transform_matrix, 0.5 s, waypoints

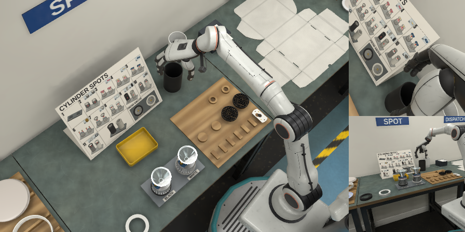R 754 -44 175, -2 2 -100, 91 41 -1, 102, tips 21 5 177, 34 128 178, 9 128 178, -14 57 94, -30 55 84. Base. Camera 214 678 1566, 26 -36 -89, -76 -65 4
matrix: -0.413 0.911 -0.019 0.754 0.910 0.413 0.021 -0.044 0.027 -0.008 -1.000 0.175; gripper: 0.102; thumb: 0.021 0.005 0.177; index: 0.034 0.128 0.178; middle: 0.009 0.128 0.178; ring: -0.014 0.057 0.094; little: -0.030 0.055 0.084
base: 0.000 0.000 0.000

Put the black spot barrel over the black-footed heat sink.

matrix: -0.414 0.910 0.001 0.795 0.910 0.414 -0.004 -0.078 -0.004 0.000 -1.000 0.164; little: -0.030 0.056 0.084
